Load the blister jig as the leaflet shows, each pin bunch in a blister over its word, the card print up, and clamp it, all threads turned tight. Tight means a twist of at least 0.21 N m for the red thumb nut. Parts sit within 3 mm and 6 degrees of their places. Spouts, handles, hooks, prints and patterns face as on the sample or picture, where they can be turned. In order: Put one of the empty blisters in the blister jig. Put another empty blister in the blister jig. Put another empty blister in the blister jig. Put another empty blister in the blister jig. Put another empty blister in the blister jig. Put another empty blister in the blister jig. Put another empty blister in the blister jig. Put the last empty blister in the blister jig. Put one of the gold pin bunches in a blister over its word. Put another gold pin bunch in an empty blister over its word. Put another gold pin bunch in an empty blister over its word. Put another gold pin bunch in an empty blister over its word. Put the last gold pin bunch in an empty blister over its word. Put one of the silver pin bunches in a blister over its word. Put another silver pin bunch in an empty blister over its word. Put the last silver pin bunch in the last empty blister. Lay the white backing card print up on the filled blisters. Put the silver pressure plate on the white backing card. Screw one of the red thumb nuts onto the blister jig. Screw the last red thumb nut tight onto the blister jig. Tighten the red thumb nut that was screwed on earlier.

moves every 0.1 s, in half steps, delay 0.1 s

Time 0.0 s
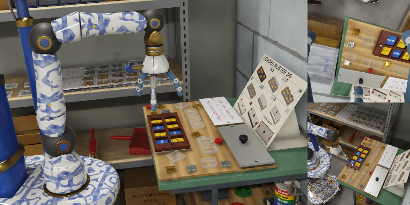C523 R499621541501600500515500599142t500418647i571541647m429541647e420563522

hold
B500502501
B501508504
B502517509
B503526514
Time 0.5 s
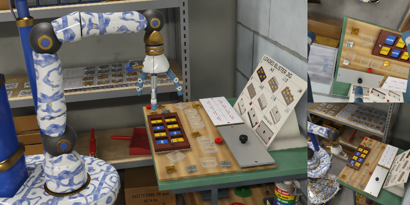C523 R500621545501600501513499599142t500418647i571541647m429541647e421563526

B504533517
B505539520
B506545524
B506550527
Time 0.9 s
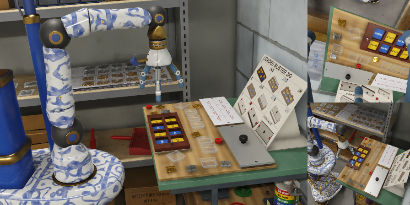C523 R503621566501600501508499600142t500418647i571541647m429541647e425563543

B506554528
B506555529
B506555529
B506555529
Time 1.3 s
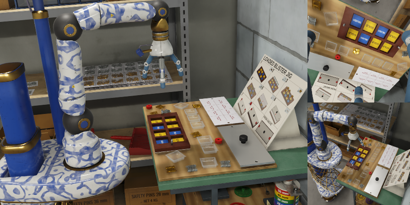C523 R504621598501600501499499600142t500418647i571541647m429541647e429563567

B506553527
B506549526
B505545524
B504539520
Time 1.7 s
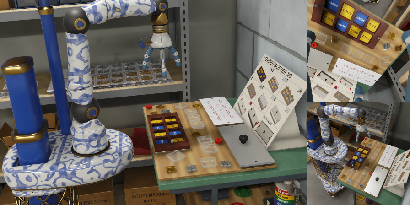C523 R504621626500600500491500600142t500418647i571541647m429541647e431563590

B504532517
B503524513
B502516508
B501508503
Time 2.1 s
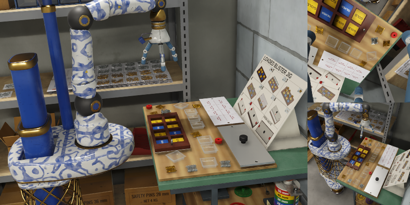C523 R502621641501600500487500599142t500418647i571541647m429541647e431563602

hold
hold
hold
hold
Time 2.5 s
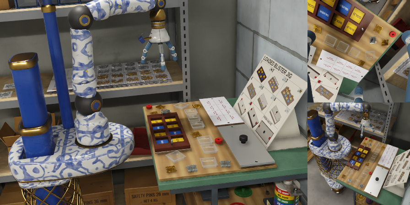C523 R502621641501600501487500599142t500418647i571541647m429541647e431563602

hold
hold
R500492500e500492500
R500478500e500478500
R500462500e500464500
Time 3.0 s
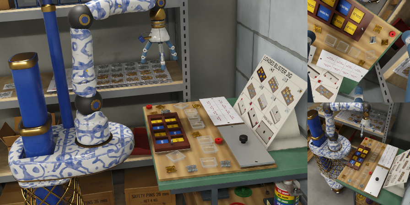C523 R502619642500600501487500599142t500418647i571541647m429541647e431562602

R500450500e500458500
R500448500e500458500
R500452500e500458500
R500458500e500458500
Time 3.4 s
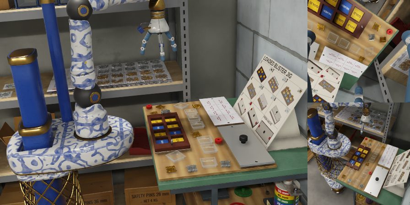C523 R502608642501600501487499599142t500418647i571541647m429541647e431553602

R500466500e500458500
R500482500e498466499
hold
hold
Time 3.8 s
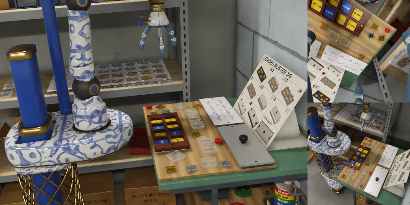C523 R503604642501600501487500599142t500418647i571541647m429541647e431546602

hold
hold
R504512508t500501500i499500500m501500500
R510528517500498500500t500507500i494497500m506497500
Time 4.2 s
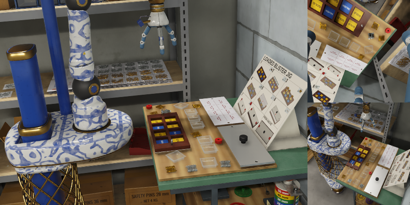C523 R503605642501600501487499599142t500418647i571541647m429541647e432546603

R519552532500496500500t500512500i490494500m510494500
R527572545500494500500t500511500i491494500m509494500
R532584553500494500500t500509499i491495499m509495499
R532588556500494500500t500506500i491495500m509495500
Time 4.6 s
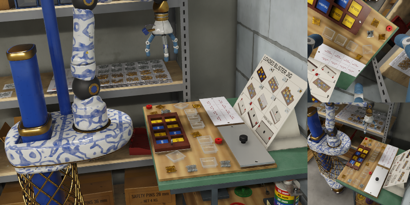C523 R508619651500600500484500599120t500432647i559534647m441534647e438547610

R534590557501494498500t500505500i490495500m510495500
R534590557501492498500t500505500i490494500m510494500
R534592557501492498500t500507500i490494500m510494500
R534592557501494498500t500508500i491494500m509494500
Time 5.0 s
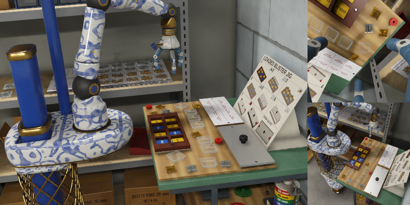C523 R515638663500600500478500598097t500439647i547527647m453527647e450551622

R534590557501494498500t500508500i496498500m504498500
R532590556501494498500t500508500i496498500m504498500
R532590556501494498500t500508500i498499500m502499500
R533590554503494499500t500501500i494496499m506496499
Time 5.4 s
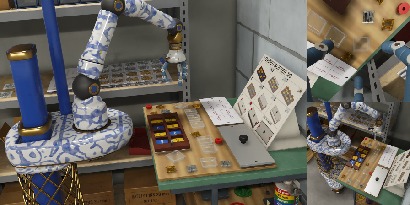C523 R522658675500600499474501597082t500449647i541524647m458524647e462560634

R531588547503494499500t500512499i480489496m520489496
R523584537501494498500t500501500i499499500m501499500e536550546
R513576523t500501500i506503501m494503501
R507566512
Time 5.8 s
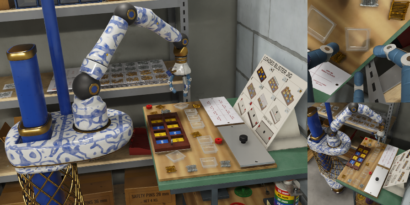C523 R527676683500600499470501596070t500454647i535520646m465520646e470571644

R505546503
R501528503
R498514503
hold
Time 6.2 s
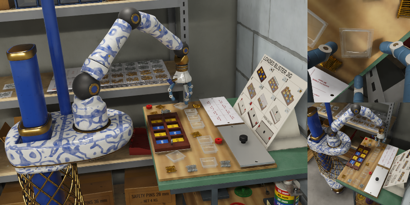C523 R527683684500600500471500596078t500453647i541523647m459523647e473574646

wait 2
R501502498
R504506498500502500500
R505512496500504500500
R503514495500504500500
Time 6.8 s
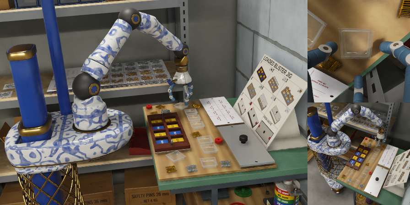C523 R528684683500600500471500596078t500453647i541523647m459523647e473575646

R502514497
R501514498500502500500t500503500i497499500m503499500
R501510498t500505500i496498500m505498500
R501506498t500505500i496498500
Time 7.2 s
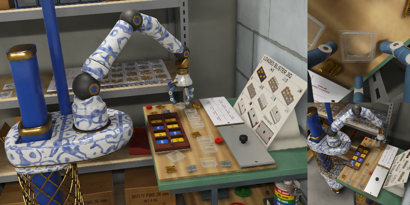C523 R528687683500600500473500596075t500454647i540523647m460523647e474576646

Rt500505500i496497500m504497500
Rt500505500i495497500m504497500
Rt500501500i498499500m502499500
hold
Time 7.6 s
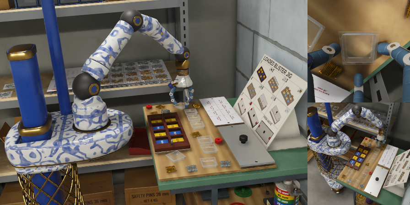C523 R529688683500600500473500596065t500459647i536521647m465520647e475576646

hold
R500498500
R500490500
R500476500t500503499i499498499m501499499
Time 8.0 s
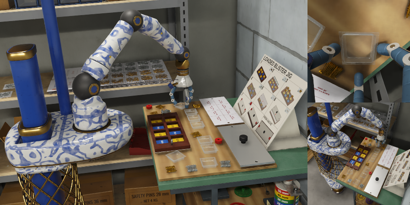C523 R528688683500600500473500596066t500459647i536521647m466520647e474576646

R498456499
R496444492500502500500
R484448474500510500500
R471460454500518500500t500501500i498497500
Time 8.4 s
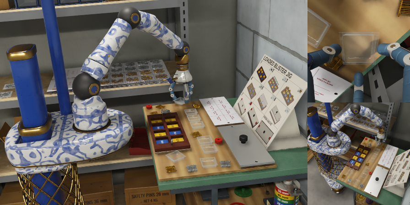C523 R528678682500600500475500597064t500460646i536521646m467519646e470570642

R457478432500528500500
R448492416499534502500
R442498408499536502500
R440498406499538502500
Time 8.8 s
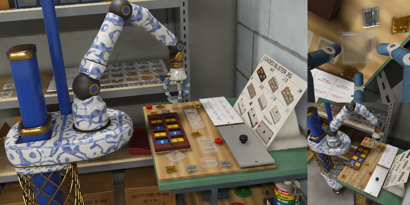C523 R518674667500600500495500600064t500459646i536521647m467519646e462560633

R440498406499538502500
R442500408499536502500
R445502410499536502500
R450506418497534501500
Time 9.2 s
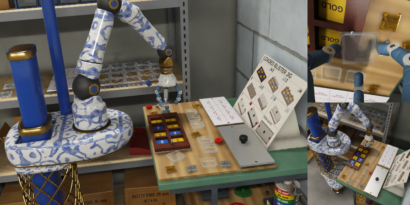C523 R506675647500600501523499597064t500459646i536521647m467519646e453553623

R461516437497526501500
R474524460499516502500
R489524481e507504512
R497520493e509506516
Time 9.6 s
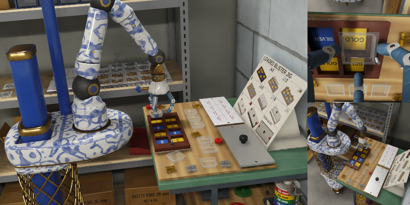C523 R499678635500600501539499592064t500459646i536521647m467519646e451552620

hold
hold
R500500500
hold
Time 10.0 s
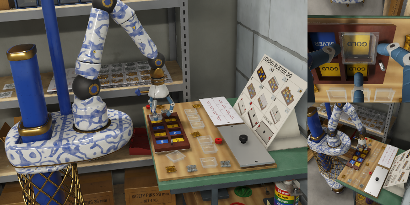C523 R498680635500600500539500592064t500459646i536521647m467519646e452552621

hold
R501500498
hold
R502500497
R501502496500502500500
